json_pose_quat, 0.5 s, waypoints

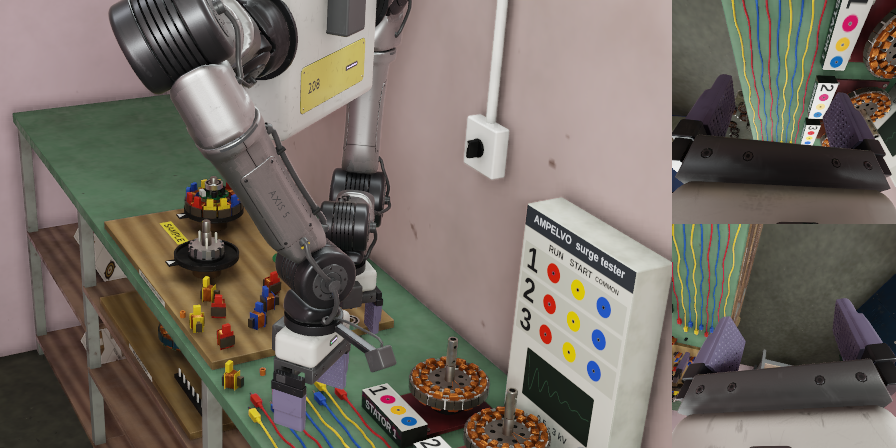R 302 -447 1135, 0 0 -100, 0 -100 0, 94. L 166 -99 1019, 0 0 -100, 68 73 0, 94. Base. Camera 835 -1463 1893, -41 81 -42, 89 46 4
{"right": {"position": [0.302, -0.447, 1.135], "rotation": [0.000, 1.000, 0.000, -0.001], "gripper": 0.094}, "left": {"position": [0.166, -0.099, 1.019], "rotation": [0.001, -0.365, -0.931, 0.000], "gripper": 0.094}, "base": [0.000, 0.000, 0.000]}

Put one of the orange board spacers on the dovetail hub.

{"right": {"position": [0.301, -0.447, 1.135], "rotation": [0.000, 1.000, 0.000, 0.000]}, "left": {"rotation": [0.000, -0.366, -0.931, -0.001]}, "base": [0.000, 0.000, 0.308]}
